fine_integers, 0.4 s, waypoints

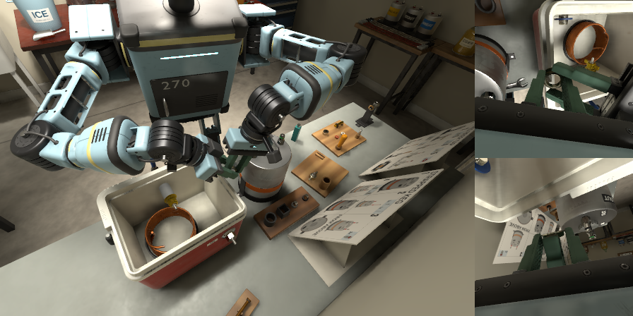R 466 32 1036, 0 71 -71, -100 1 1, 36. L 469 41 1038, 0 -34 -94, 0 -94 34, 28. Base. Camera 835 -103 1542, -60 25 -76, 32 95 6
46641,3228,103567,-17550,17710,7356,3619,46925,4079,103810,27969,-5,7,2762,0,0,0

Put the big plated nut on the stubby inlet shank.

46688,3276,103541,-17576,17683,7383,2628,46925,4078,103808,27970,-5,7,4624,8,12,-2
